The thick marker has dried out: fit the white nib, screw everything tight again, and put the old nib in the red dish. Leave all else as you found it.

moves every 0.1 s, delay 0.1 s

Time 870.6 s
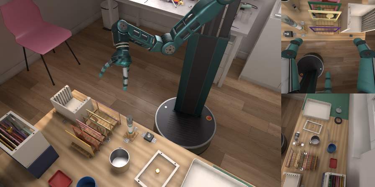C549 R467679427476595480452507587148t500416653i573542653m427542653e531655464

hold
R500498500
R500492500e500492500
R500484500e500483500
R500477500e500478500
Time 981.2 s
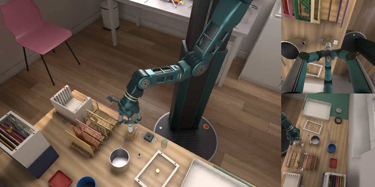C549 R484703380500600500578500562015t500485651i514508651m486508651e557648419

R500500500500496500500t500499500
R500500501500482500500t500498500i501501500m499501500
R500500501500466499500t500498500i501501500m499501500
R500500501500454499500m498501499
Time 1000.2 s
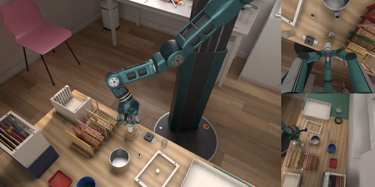C549 R483703380500600500424500565015t500484651i513508651m487508651e529629412

R501500500500551500500t500521488i474485481m526485481
R501500500500554500500i473485481m527485481
R501500500500554500500
R501501500500554500500m527484480
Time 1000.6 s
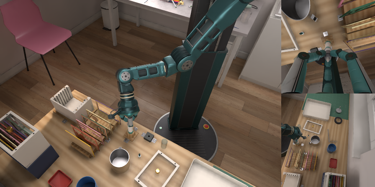C549 R483703380501600501490500600015t500484651i513508651m487508651e542640417

R501501500500554501500
R501500500500554501500
R501500500500550500500
R500500499499532501500
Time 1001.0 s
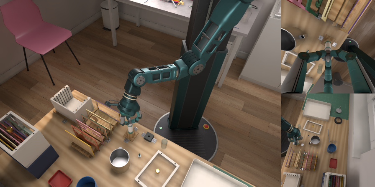C549 R483704380501600500565500576015t500484651i513508651m487508651e554647419

R500500499500512501500
hold
hold
R500500500500500500500
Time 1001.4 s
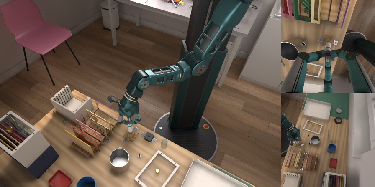C549 R483704380500600500578500562015t500484651i513508651m487508651e557648419

hold
Rt500512494i484491491m516491491
Rt500501499i498499499m502499499
R500500500500499500500t500499500i501500500m499500500
R500500500500498500500t500499500i501501500m499501500
R500500500500491500500t500498500i501501500m499501500
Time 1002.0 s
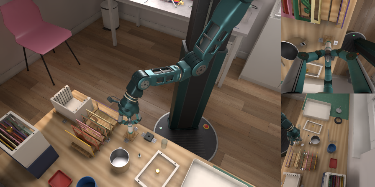C549 R483704380500600500578500563019t500482651i515509651m485509652e557648419

R501500500500476499500i501501500
R501500501500461499500i501501499m499501499
R500500500500451500500
R499500500500447500500
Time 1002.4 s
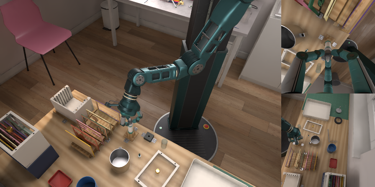C549 R484704380501600500545499589022t500480651i516509651m484509651e554647419

R499499500500445500500i501501500m499501500
R499499500500445500500t500499500i502501501m498501501
R499500500499445500500t500498500m498501501
R499500500500445500500t500497501i502501501m498501501
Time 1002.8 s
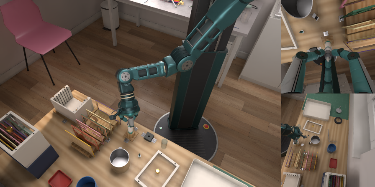C549 R483704380499600501465499594024t500480651i518510651m483510651e542640417

R500499500500445500500i502501501m498501501
R501498499500456499500
R501499499500477499500
hold
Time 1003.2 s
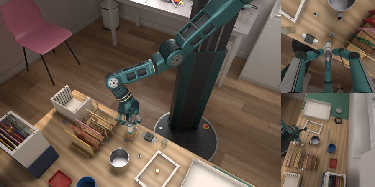C549 R483703380500600500413500549028t500477652i519511652m481511652e528628411

hold
hold
hold
R499500500500501500500t500501500i499499500m501499500
